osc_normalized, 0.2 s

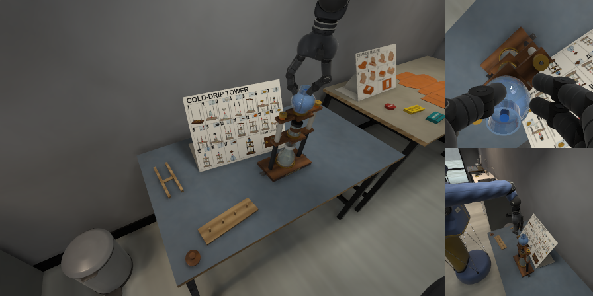R 730 -409 440, 6 2 -100, 47 88 4, 28, tips 0 -26 177, 15 24 178, -15 24 178. Base. Head -10 43. Camera 137 -22 774, 72 -13 -69, -18 -98 0

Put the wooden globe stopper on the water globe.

[-0.163, 0.223, -0.188, -0.006, 0.007, 0.000, 0.64, 0.000, 0.000, 0.000, 0.000, 0.000, 0.000, 0.000, 0.000, 0.000, 0.000, 0.000, 0.000, 0.000, 0.000]
